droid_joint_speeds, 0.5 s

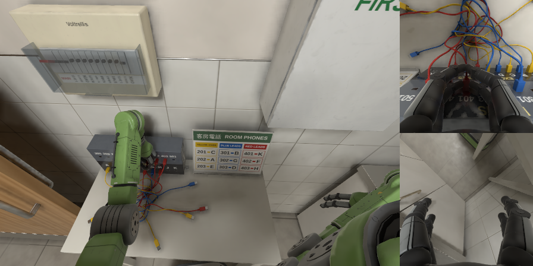R joints 66 -9 50 77 110 160 3, 240 -561 981, 0 0 -100, 77 64 0, 126, tips 18 -74 147, 18 74 147, -18 74 147, -18 -74 147. L joints -2 4 51 57 117 152 19, 536 183 990, -4 0 -100, 17 99 0, 0, tips 18 3 146, 18 -6 148, -18 -12 146, -18 12 146. Torso joints 810. Base. Camera 106 -9 1654, 66 -7 -75, -11 -99 0

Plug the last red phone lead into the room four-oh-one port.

[0.00, 0.00, -0.01, 0.00, 0.00, 0.00, 0.00, 0.00, 0.000, 0.000, 0.000, 0.000, 0.000, 0.000, 0.000, 0.000, 0.000, 0.000, 0.000, 0.000, 0.00, -0.01, 0.02, -0.02, 0.01, -0.01, 0.01, 1.00, 0.000, 0.000, 0.000, 0.000, 0.000, 0.000, 0.000, 0.000, 0.000, 0.000, 0.000, 0.000, 0.000, 0.000, 0.000, 0.000]
